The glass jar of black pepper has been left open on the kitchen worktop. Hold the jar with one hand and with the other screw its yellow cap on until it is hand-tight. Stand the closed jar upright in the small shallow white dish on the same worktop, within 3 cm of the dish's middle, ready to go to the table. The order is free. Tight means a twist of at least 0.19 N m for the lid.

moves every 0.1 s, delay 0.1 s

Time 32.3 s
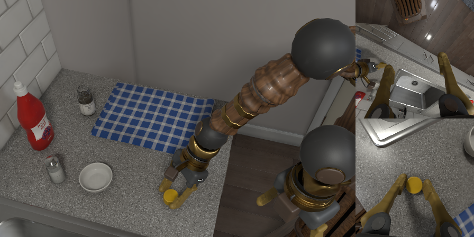C549 R502694352458587475448500586037e567580360 L553642310500600500550500413100e626559296

hold
hold
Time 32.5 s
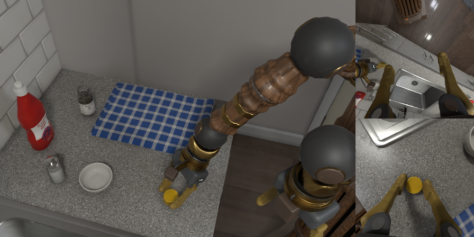C549 R502694352458587475448500586037e567580360 L553642310500600500550500413100e626559296

hold
hold
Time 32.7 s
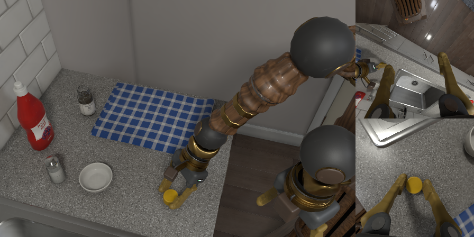C549 R502694352458587475448500586037e567580360 L553642310500600500550500413100e626559296

R504501501500499500500
hold
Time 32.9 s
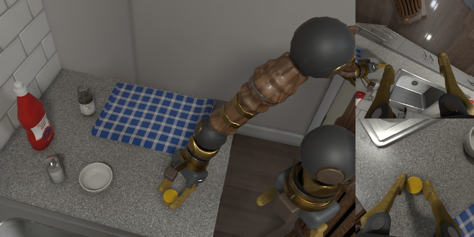C549 R502694352458587475448500586037e567580360 L553642310500600500550500413100e626559296

hold
hold
